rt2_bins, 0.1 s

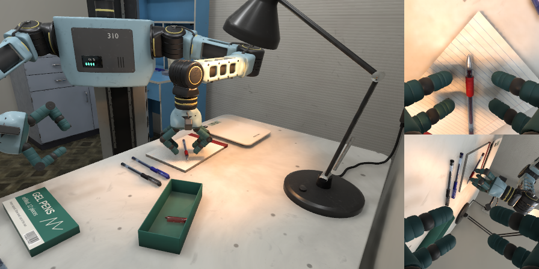R 519 14 111, -37 87 -32, -50 10 86, 36, tips 19 -26 111, 19 26 110, -19 26 110, -19 -26 110. L 403 268 18, 1 0 -100, 3 -100 0, 39, tips 19 28 112, 19 -27 112, -19 -27 112, -19 28 112. Camera 1057 243 341, -92 10 -38, 9 100 3

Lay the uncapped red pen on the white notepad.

0 128 128 128 128 128 128 172 128 128 128 128 128 128 128 128 128 128 128 128 127 123 140 128 128 128 165 128 128 128 128 128 128 128 128 128 128 128 128
